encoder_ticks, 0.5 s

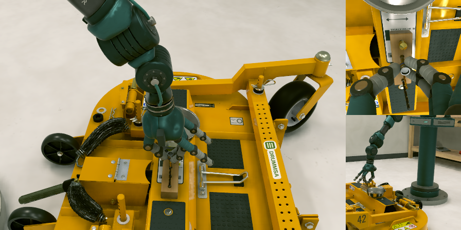R joints -7 108 39 0 24 7, 696 86 281, 14 2 -99, 99 0 14, 5, tips 0 -14 144, 35 95 135, 12 9 146, -12 9 147, -35 95 135. Camera 711 -503 910, -1 76 -65, 100 4 3
1965,3279,2494,2050,2326,2131,5,0,-14,144,35,95,135,12,9,146,-12,9,147,-35,95,135

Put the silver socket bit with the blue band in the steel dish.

1965,3224,2581,2050,2294,2131,0,0,-7,141,35,86,142,12,4,143,-12,5,145,-35,86,142
